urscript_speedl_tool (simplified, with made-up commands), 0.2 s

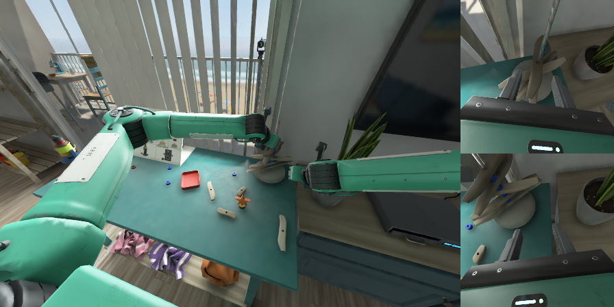R 267 435 427, 12 69 71, 99 0 -17, 52. L 170 379 553, 46 69 56, 77 1 -64, 52. Base. Head 17 36. Camera 599, 0 61 79, 100 1 0

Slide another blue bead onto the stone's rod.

right: speedl(in_tool([0.000, 0.000, 0.000, 0.00, 0.00, 0.00]), a=5)
right: rq_move(134)
left: speedl(in_tool([-0.010, -0.005, -0.087, 0.00, 0.00, 0.00]), a=5)
left: rq_move(135)
set_base([0.000, 0.000, 0.00])
set_head([0.00, 0.00])
